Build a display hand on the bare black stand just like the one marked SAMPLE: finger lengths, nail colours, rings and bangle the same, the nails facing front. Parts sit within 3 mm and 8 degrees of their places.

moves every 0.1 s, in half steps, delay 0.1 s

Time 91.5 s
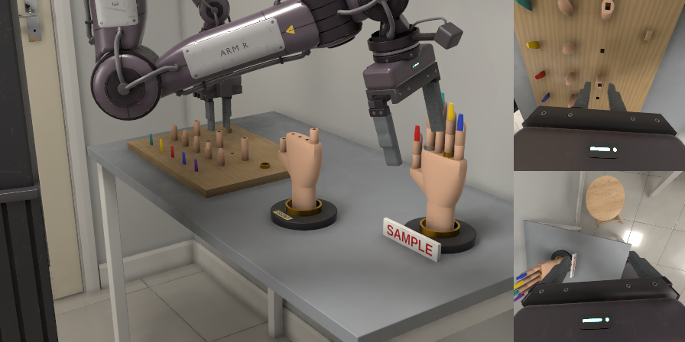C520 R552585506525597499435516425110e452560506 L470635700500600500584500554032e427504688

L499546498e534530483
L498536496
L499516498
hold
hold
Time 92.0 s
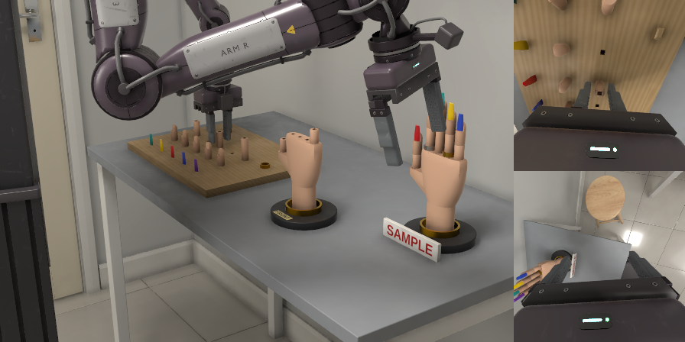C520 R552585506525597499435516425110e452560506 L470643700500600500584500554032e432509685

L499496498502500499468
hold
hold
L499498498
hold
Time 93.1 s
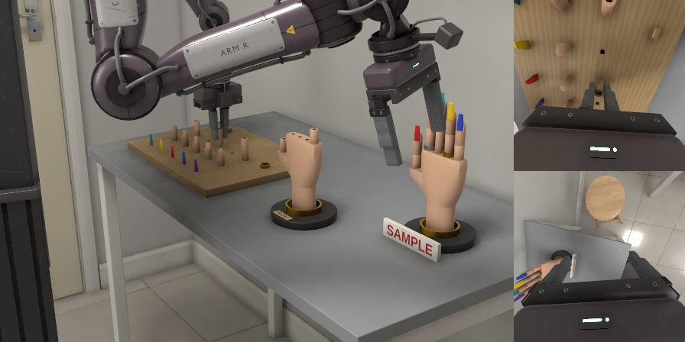C520 R552585506525597499435516425110e452560506 L471638699500600501584499554016e429506687

L526438440
L534444421
L539452412
L542458408e530490497
L542460408
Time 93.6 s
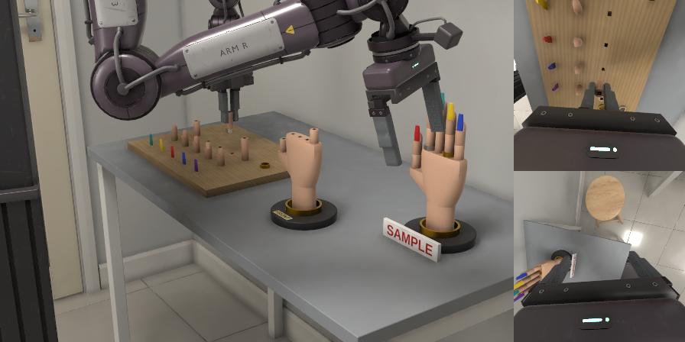C520 R552585505525597499435516425110e452560506 L479624681500600501584499554016e427501689

L540458409
L539458407
L539458407
L540458409
L540458409e562498476
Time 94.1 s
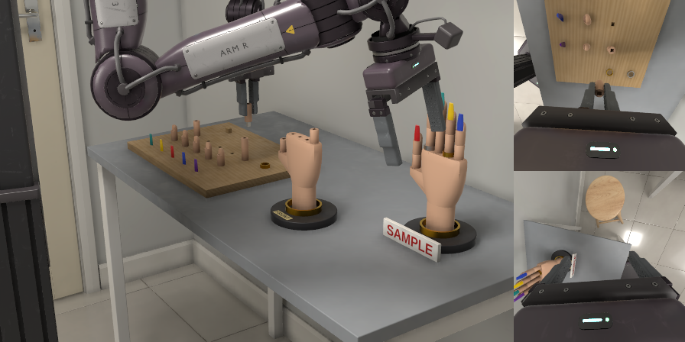C520 R552585505525597499435516425110e452560506 L492612653500600501584499554016e440500685

L540460409e568496471
L542462408
L541466406
L540470405
L542474404
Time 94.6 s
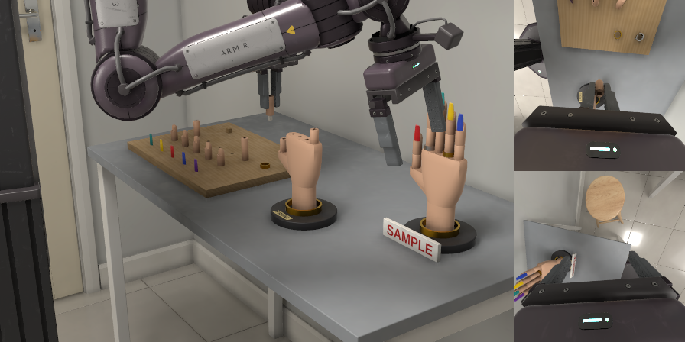C520 R552585505525597499435516425110e452560506 L504602628500600501584500554016e458500676

L544480403e570504439
L542486404e568504431
L542490408e560508428
L536496415e551510428
L526498436e536510442
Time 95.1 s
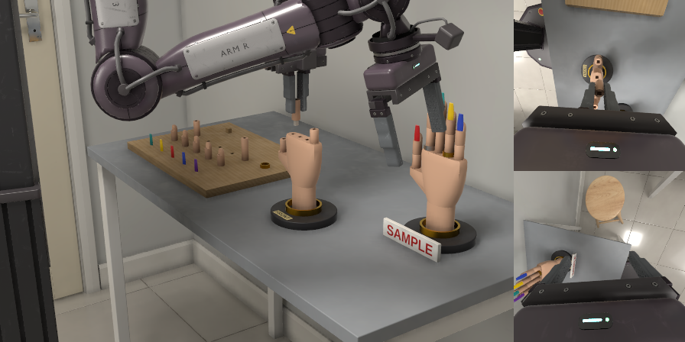C520 R552585505525597500435516425110e452560506 L515599602500600501584500554016e475502657

L517498458e522504463
L507500483
hold
hold
hold
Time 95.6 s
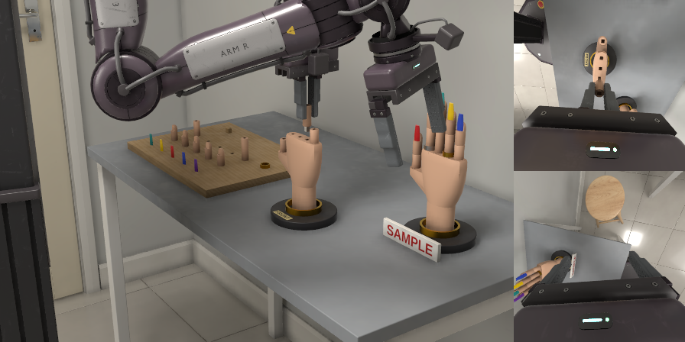C520 R552585505525597500435516425110e452560506 L518599597500600500584500554016e478503652

hold
hold
L496498502
hold
hold
hold
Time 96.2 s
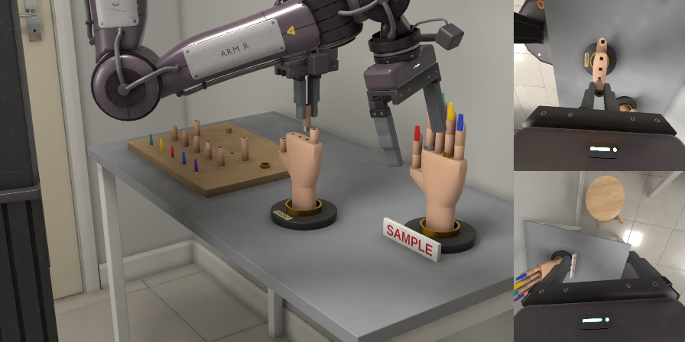C520 R552585505525597500435516425110e452560506 L518599597500600500584500554016e478503652

L498508501
L498516501
L498516501
L498512501
L496508502
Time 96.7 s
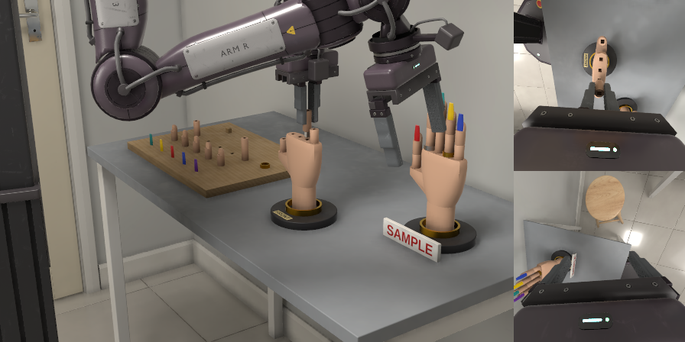C520 R552585505525597500435516425110e452560506 L518602597500600500584500554016e478504651

L496506502
L498506501
L496506502
L496506502
hold
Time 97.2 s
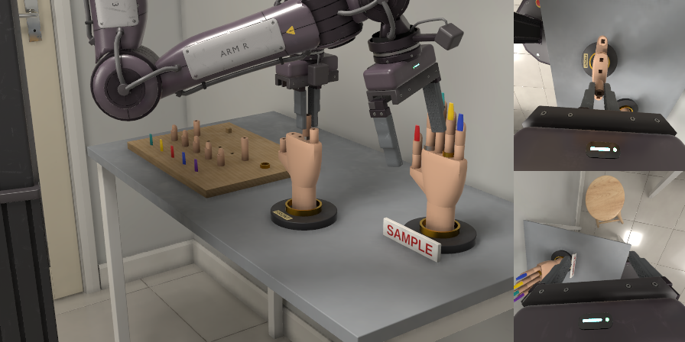C520 R552585505525597500435516425110e452560506 L518604597500600500584500554016e478506651

hold
hold
L498504501
L498508501
L496508502
L496506502500500500513
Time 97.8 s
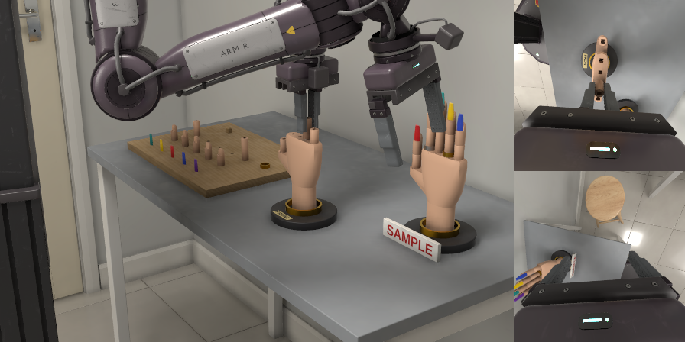C520 R552585505525597500435516425110e452560506 L518606597500600500584500554016e478506650

hold
hold
hold
hold
hold
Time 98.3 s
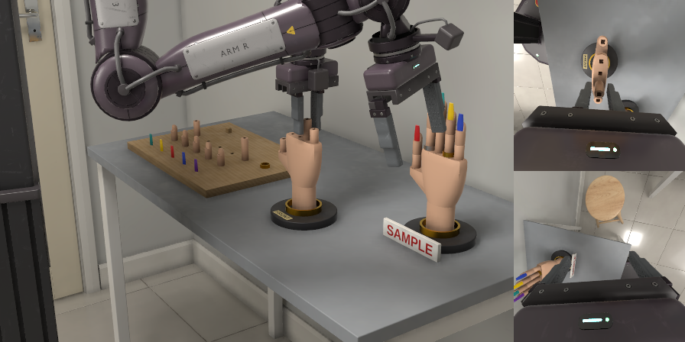C520 R552585505525597500435516425110e452560506 L518607597500600500584500554029e478507650

hold
hold
L498474501
L498450501
L496438506
L494442514500500500508e499460521
